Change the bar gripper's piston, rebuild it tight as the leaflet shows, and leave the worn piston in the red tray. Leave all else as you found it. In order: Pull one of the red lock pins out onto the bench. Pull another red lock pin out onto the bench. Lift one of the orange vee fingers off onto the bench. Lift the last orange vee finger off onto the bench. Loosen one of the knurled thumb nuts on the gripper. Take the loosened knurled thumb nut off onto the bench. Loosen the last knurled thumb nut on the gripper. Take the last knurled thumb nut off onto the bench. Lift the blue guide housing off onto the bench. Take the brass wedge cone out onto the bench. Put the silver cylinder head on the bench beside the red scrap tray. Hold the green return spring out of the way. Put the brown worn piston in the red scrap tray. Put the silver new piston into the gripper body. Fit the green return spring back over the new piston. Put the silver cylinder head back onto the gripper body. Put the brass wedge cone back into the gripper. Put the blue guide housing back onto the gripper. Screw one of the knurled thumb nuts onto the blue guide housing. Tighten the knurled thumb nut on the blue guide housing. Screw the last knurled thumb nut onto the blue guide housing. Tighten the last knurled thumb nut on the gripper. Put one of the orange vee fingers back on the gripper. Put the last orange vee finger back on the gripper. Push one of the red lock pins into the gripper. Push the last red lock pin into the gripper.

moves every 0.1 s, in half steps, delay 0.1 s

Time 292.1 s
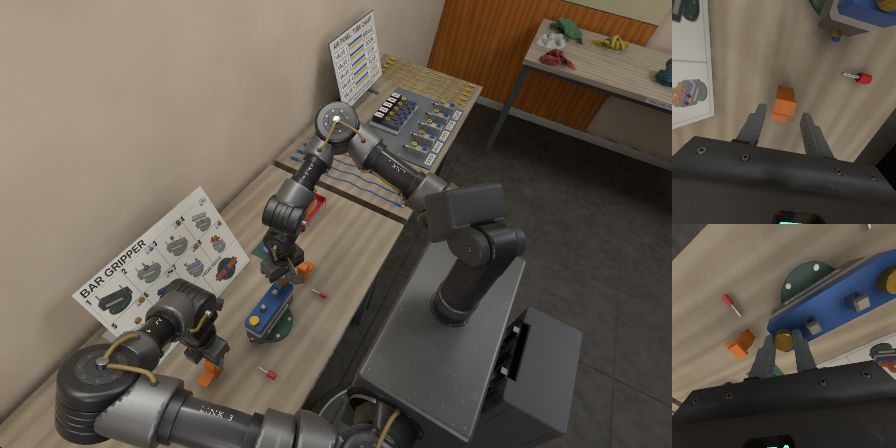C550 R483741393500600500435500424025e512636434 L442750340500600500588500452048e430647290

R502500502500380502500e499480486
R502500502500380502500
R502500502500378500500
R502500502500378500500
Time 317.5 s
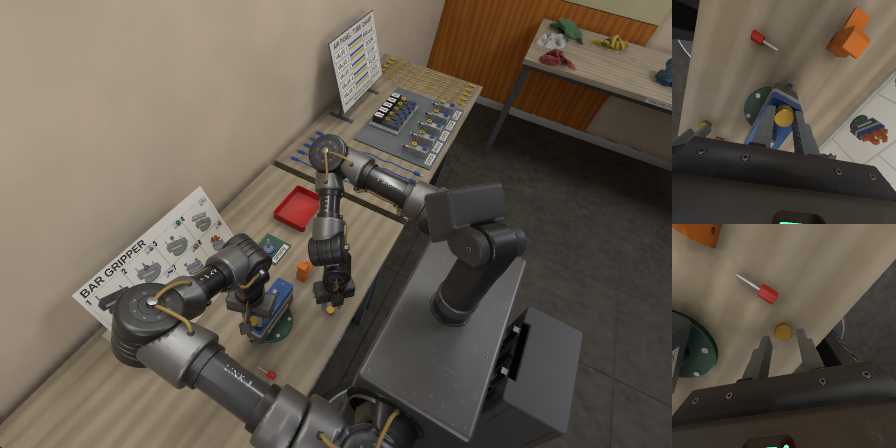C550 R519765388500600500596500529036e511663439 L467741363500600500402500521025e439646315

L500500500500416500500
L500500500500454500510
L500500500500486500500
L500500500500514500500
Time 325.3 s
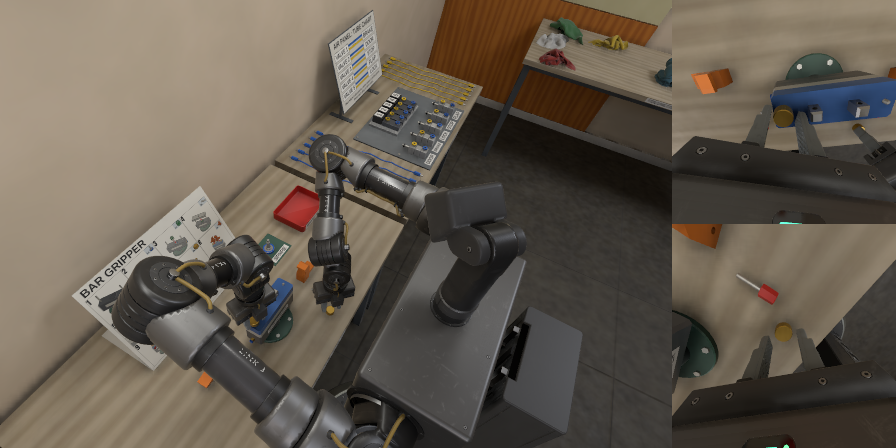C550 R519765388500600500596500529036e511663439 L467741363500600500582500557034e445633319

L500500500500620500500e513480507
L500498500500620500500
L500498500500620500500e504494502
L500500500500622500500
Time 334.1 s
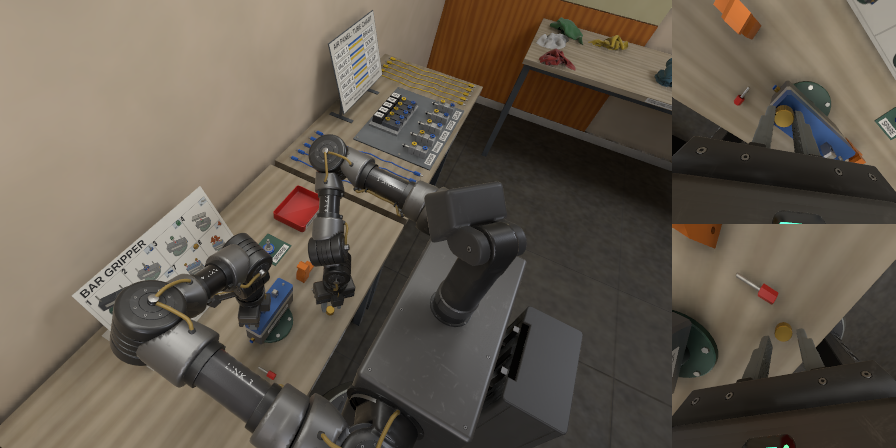C550 R519765388500600500596500529036e511663439 L467741363500600500487500599025e440645315

L500500500502380500500e500496498
L500500500502380500500e502490500
L500500500500380500500
L500500500500380500500e500500500
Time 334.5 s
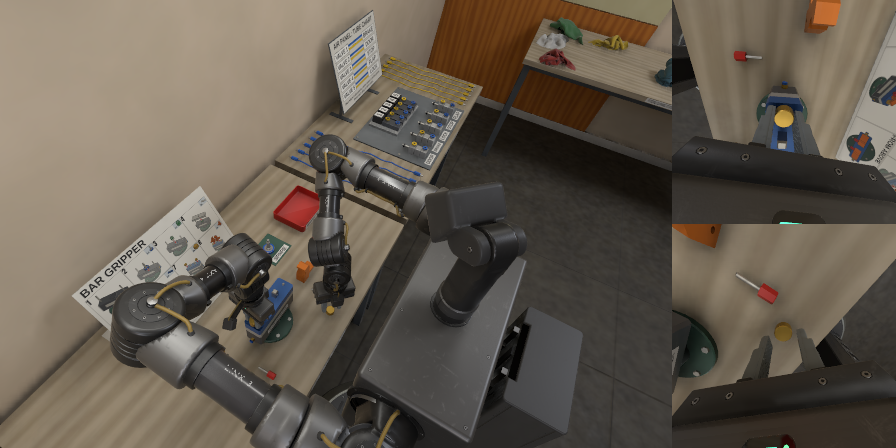C550 R519765388500600500596500529036e511663439 L467741362500600500414500552025e439646315

L500500500500380500500e502492502
L500500500500384500500
L500500500500416500500e498508498
L500500500500452500510
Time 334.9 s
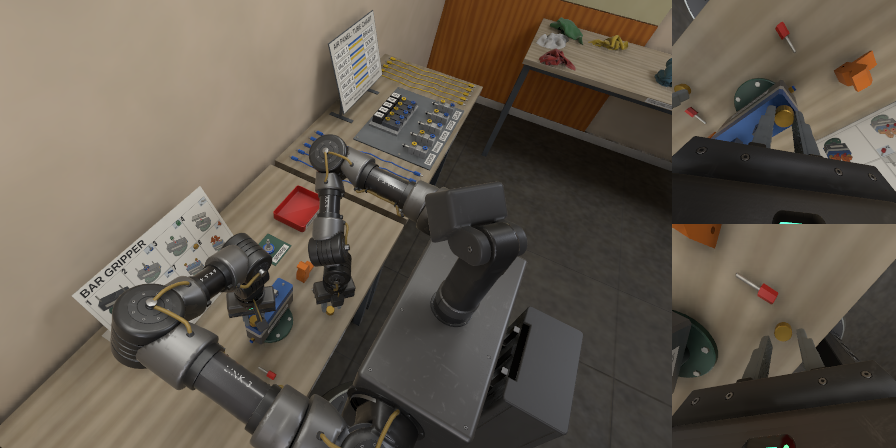C550 R519765388500600500596500529036e511663439 L467740362500600500402500478025e439647315

L500500500500486500500
L500500500500514500500
L500500500500560500500
L502500500500600500500e506482506
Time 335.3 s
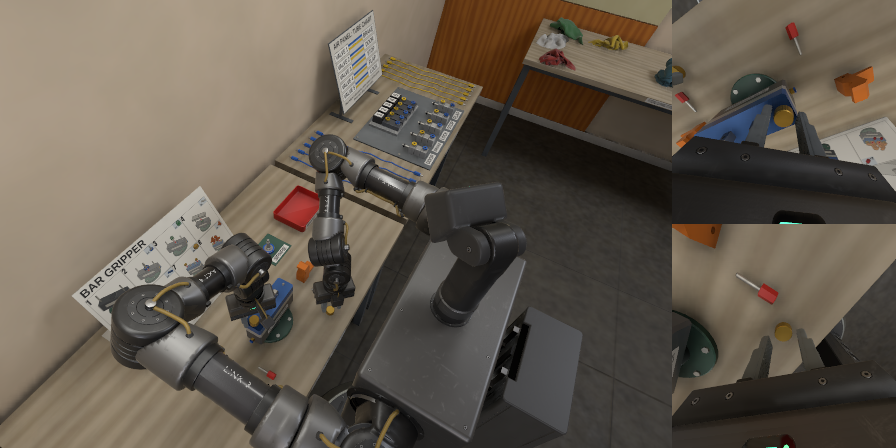C550 R519765388500600500596500529036e511663439 L467741362500600500407500462035e439647315

L502498500500618500500
L500498500500620500500
L500500500500620500500e506478504
L500500500500620500500
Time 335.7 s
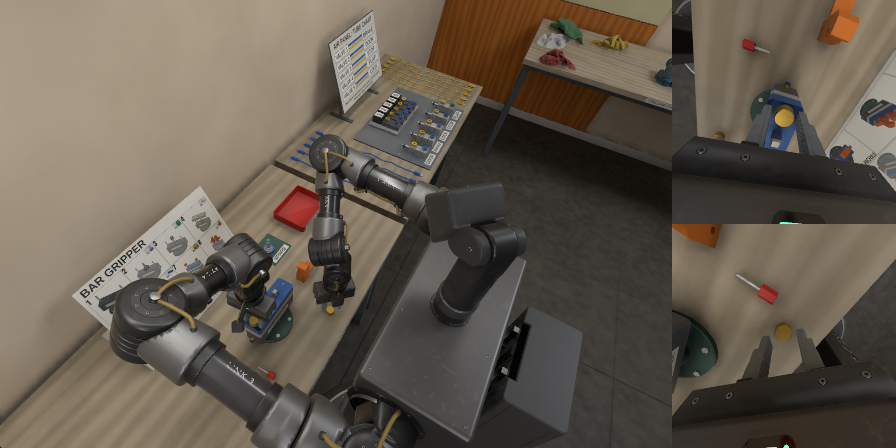C550 R519765388500600500596500529036e511663439 L467740363500600500414500551035e440644315

L500500500500620500500
L500500500500620500500e508480505
L500500500500620500500
L500498500502620500500
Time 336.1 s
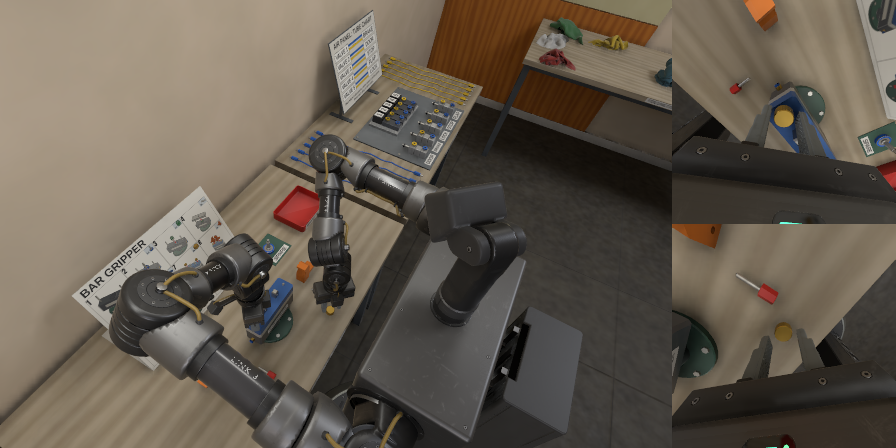C550 R519765388500600500596500529036e511663439 L467741363500600500486500599035e442639317

L500498500502620500500e510478505
L500500498500620500500
L500500500500622500500
L502500500500620500500e513480507
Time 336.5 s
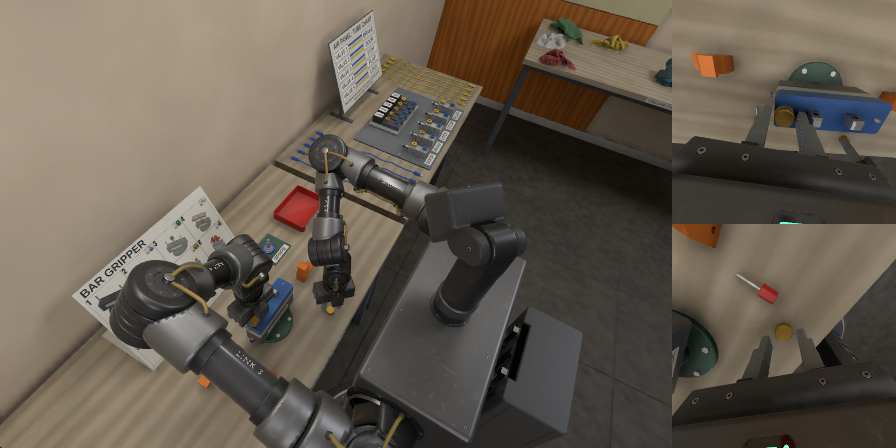C550 R519765388500600500596500529036e511663439 L467741362500600500568500573035e444635318

L500498500500618502500
L500498500500620500500
L500500500500620500500e513480507
L500500500500620500500
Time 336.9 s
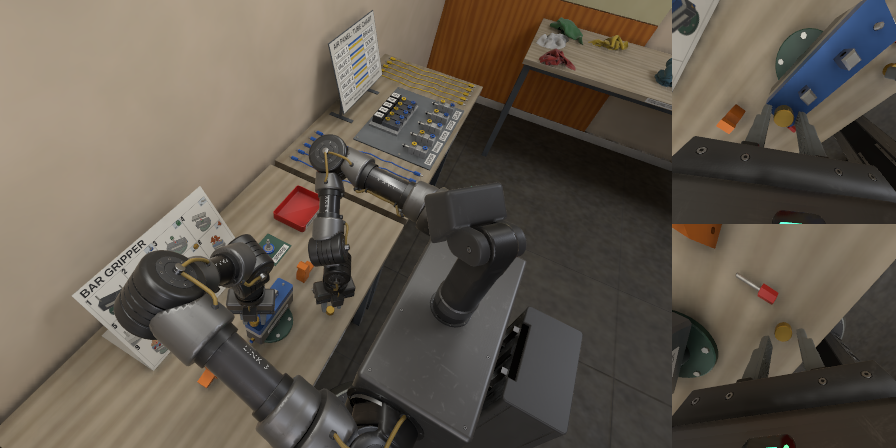C550 R519765388500600500596500529036e511663439 L467740363500600500600500493035e447631320

L500500498500620500500e500498500
L500500500500620500500
L500500500500620500500
L500500500500620500500e500500500
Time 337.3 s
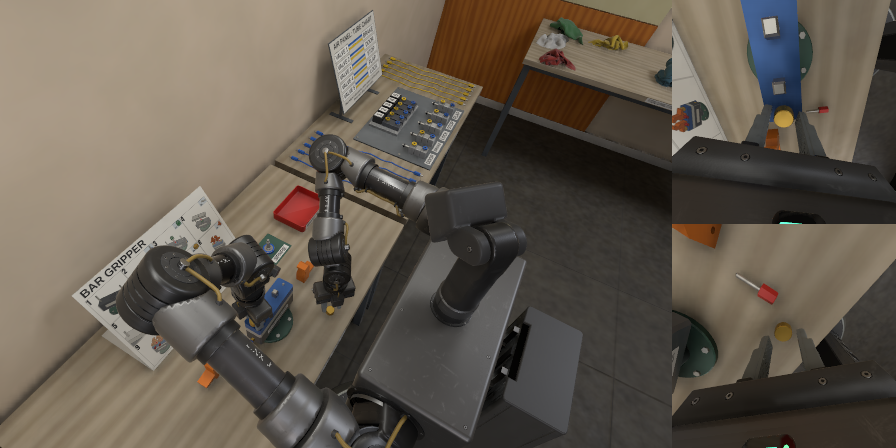C550 R519765388500600500596500529036e511663439 L467740363500600500566500425035e448629321

L502500500500620500500
L500500500500614500484
L498498500500578500500
L500500500500540500500
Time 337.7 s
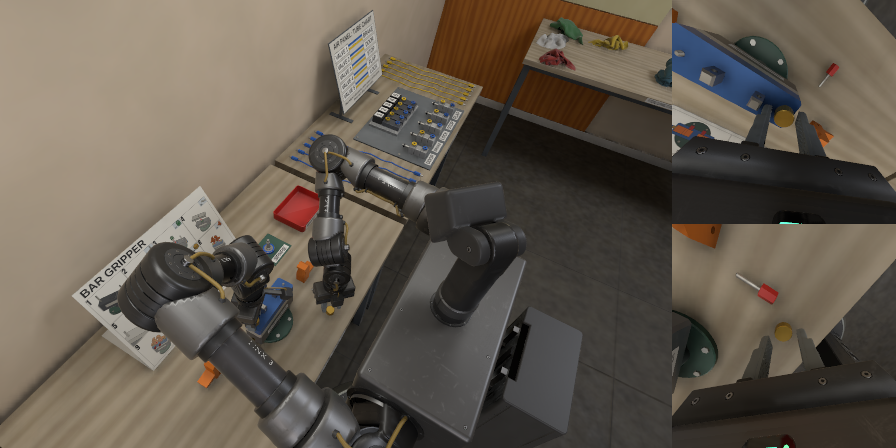C550 R519765388500600500596500529036e511663439 L467740363500600500478500403034e449628321

L500500500500516500500
hold
hold
L500500500500498500490
hold
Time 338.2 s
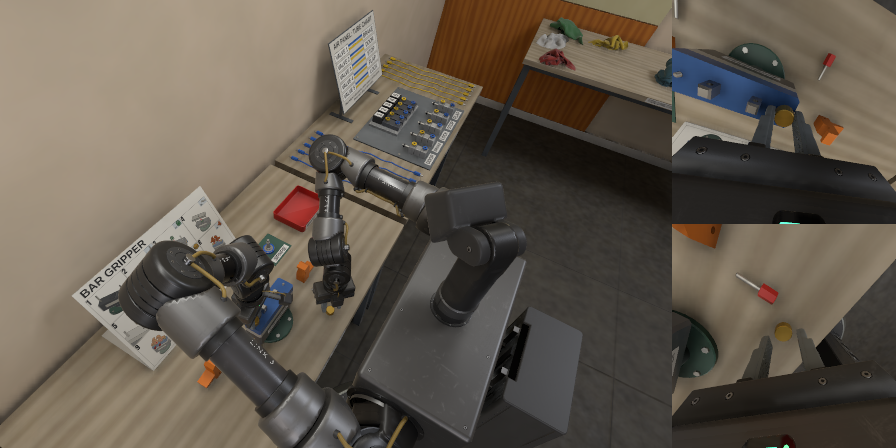C550 R519765388500600500596500529036e511663439 L467740363500600500467500406026e449627322

hold
hold
L500500500500450500500
L500500500500400500500
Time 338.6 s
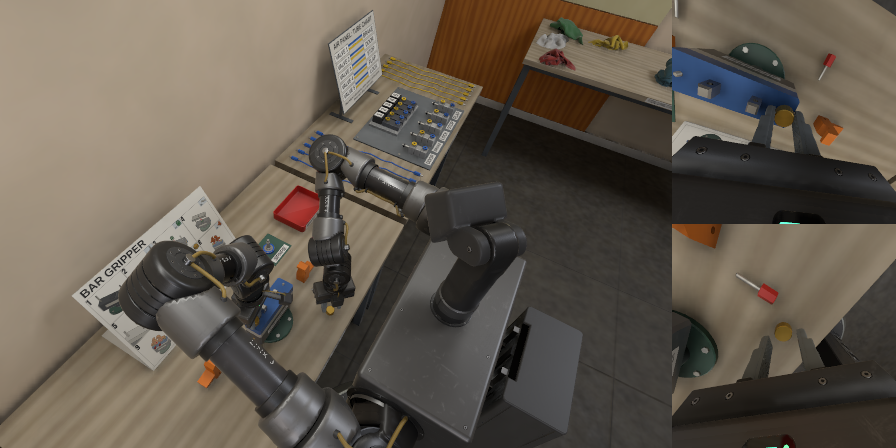C550 R519765388500600500596500529036e511663439 L467740363500600500472500404025e449627321

L500500500500382500500
L500500500500380500500e487516493
L500500500500378500500
L500500500500380500500
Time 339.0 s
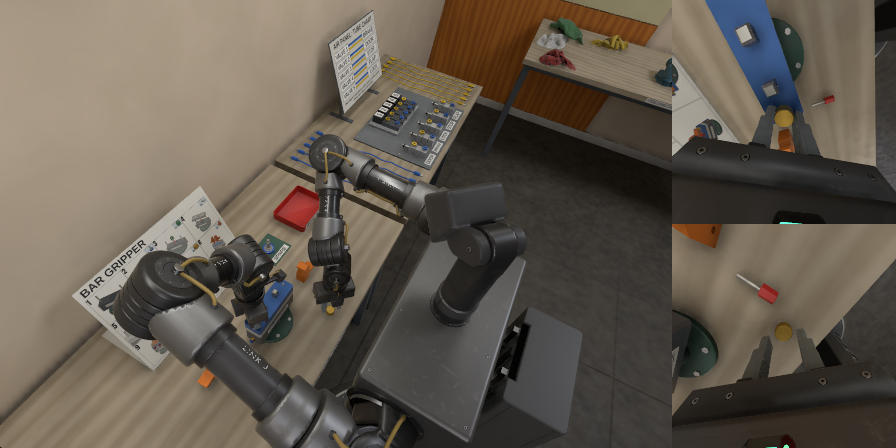C550 R519765388500600500596500529036e511663439 L467740363500600500555500417025e446631320

L500500500500380500500e487518491
L500500500500378500500
L500500500500380500500
L500500500502378500500e489518491
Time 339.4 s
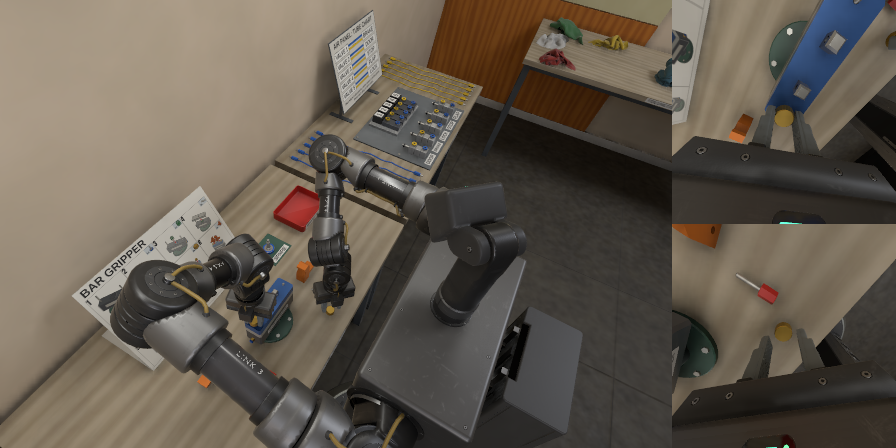C550 R519765388500600500596500529036e511663439 L467740362500600500600500491025e444635318

L500500500502380500500
L500500500500380500500
L500500500500378498500
L500500500500378500500e492518495
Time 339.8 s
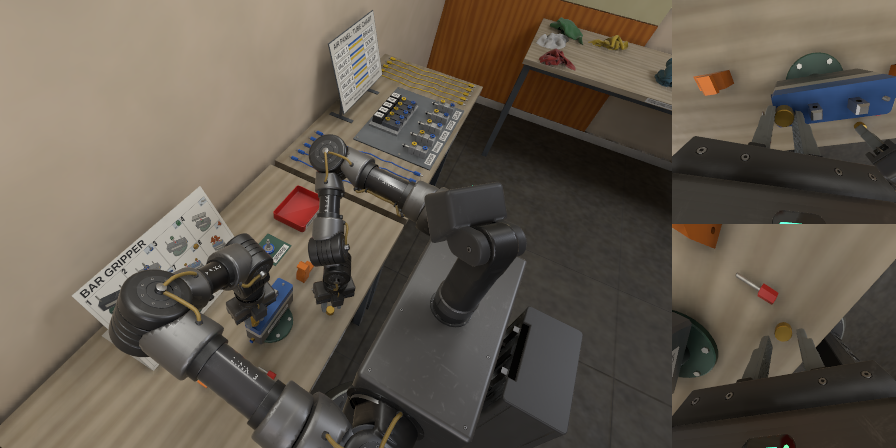C550 R519765388500600500596500529036e511663439 L467740363500600500570500572025e442639317

L500500500500378500500
L500500500500378500500
L500500500500380500500e496516498
L500500500500378500500
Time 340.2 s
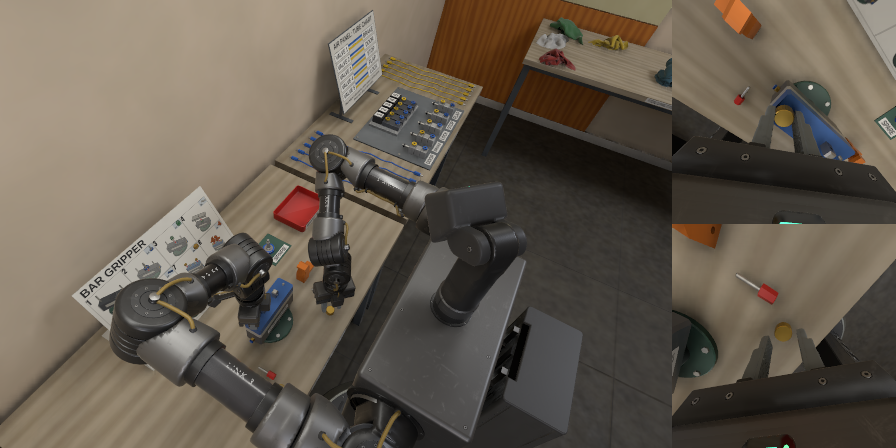C550 R519765388500600500596500529036e511663439 L467740363500600500487500599025e440644315

L500500500500378500500
L500500500500380500500e498498496
L500500500500380500500e500490498
L500500500500380500500
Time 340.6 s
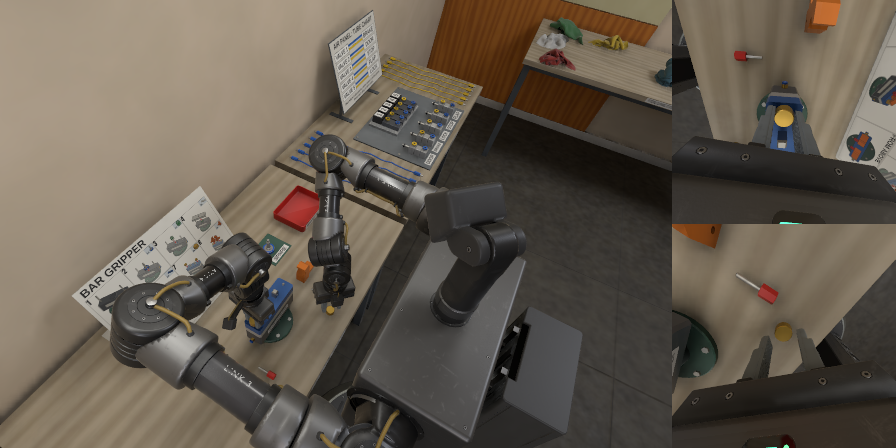C550 R519765388500600500596500529036e511663439 L467740363500600500415500552025e439646315

L500500500500378500500e496510496
L500500500500384500500e502490502
L500500500500416500500
L500500500500454500510
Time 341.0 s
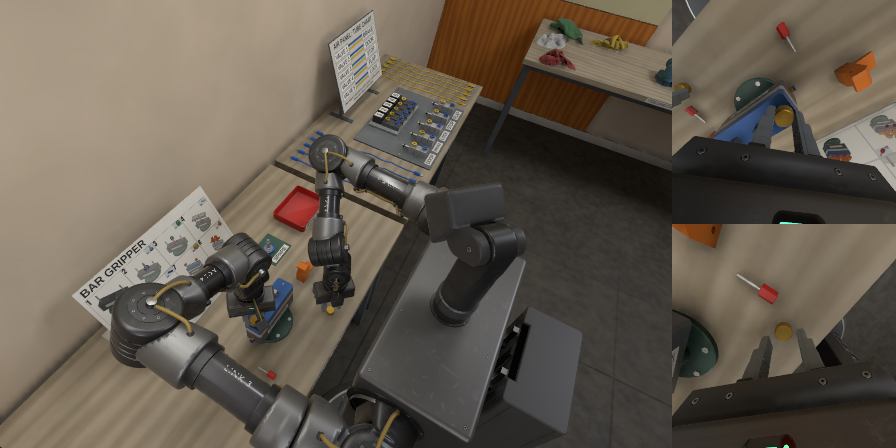C550 R519765388500600500596500529036e511663439 L467740363500600500403500477025e439646315

L500500500500486500509
L500500500500516500500
L502500500500560500500e506484506
L502500500500598500500
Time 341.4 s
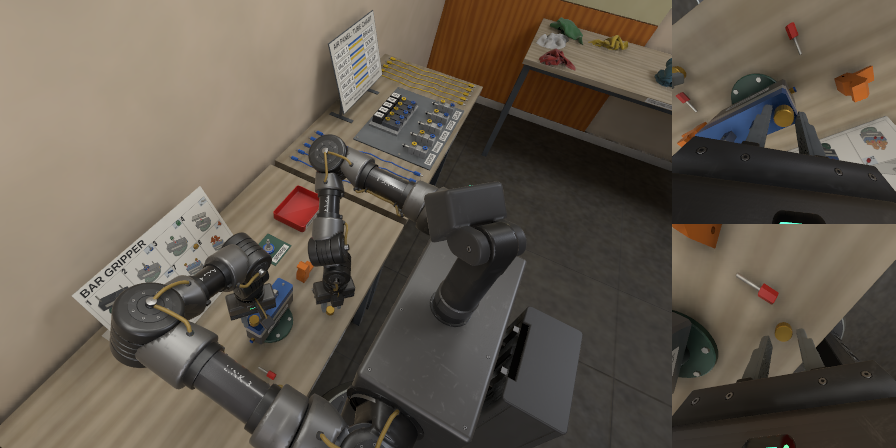C550 R519765388500600500596500529036e511663439 L467740363500600500405500468034e439646315

L500498500500616500500
L500498500500620500500e506480504
L500500500500620500500
L500500498500620500500e511478507
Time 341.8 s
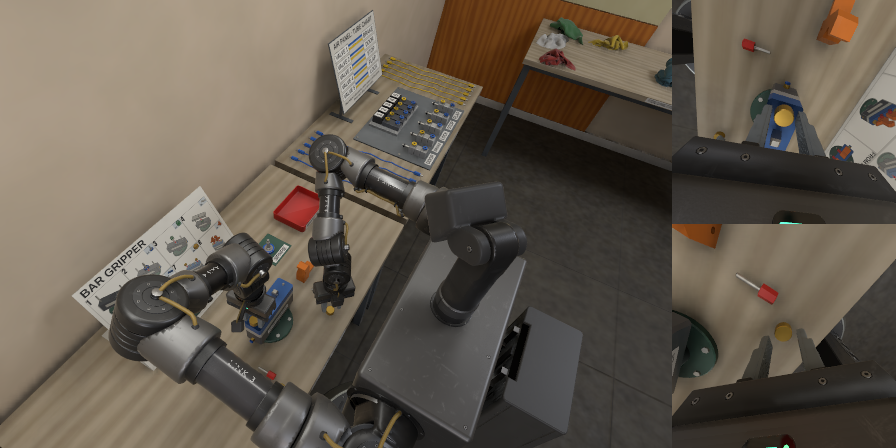C550 R519765388500600500596500529036e511663439 L467740363500600500414500551034e441642316

L500500500500618500500
L500500500500620500500
L500500500502620500500e510478505
L500500500502622500500
